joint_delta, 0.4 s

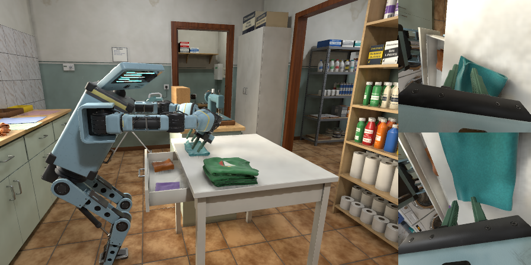R joints 121 11 -96 49 114 -109 -47, 557 -115 862, -53 2 -85, 85 -4 -53, 30. L joints 120 6 -95 40 -70 112 -56, 571 113 863, -52 2 -85, 85 -4 -52, 30. Torso joints 341. Base. Camera 244 -1366 1291, 25 94 -25, 97 -26 1

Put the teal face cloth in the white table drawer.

R514506477517525511505500 L503509503520504499512500 B500500500
